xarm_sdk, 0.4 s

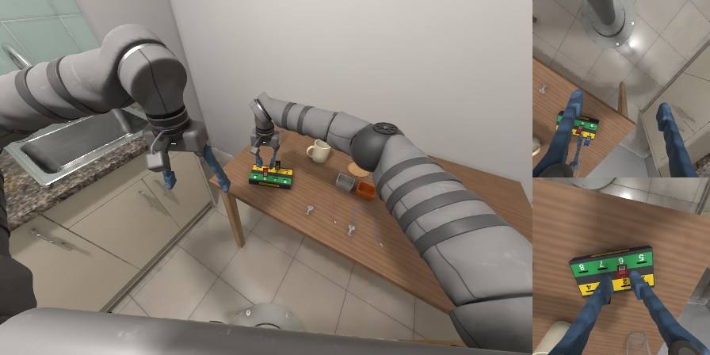R 641 47 911, 7 -1 -100, 13 99 0, 29. L 368 193 1092, 0 0 -100, 0 100 0, 124. Camera 99 6 1425, 67 5 -74, 7 -100 0
right.set_servo_cartesian([640.6, 47.0, 911.1, -179.8, 4.0, 172.7])
right.set_gripper_position(196)
left.set_servo_cartesian([368.1, 193.1, 1091.9, -179.9, 0.0, -179.9])
left.set_gripper_position(850)

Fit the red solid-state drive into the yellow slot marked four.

right.set_servo_cartesian([640.7, 48.9, 876.6, -179.8, 4.0, 172.7])
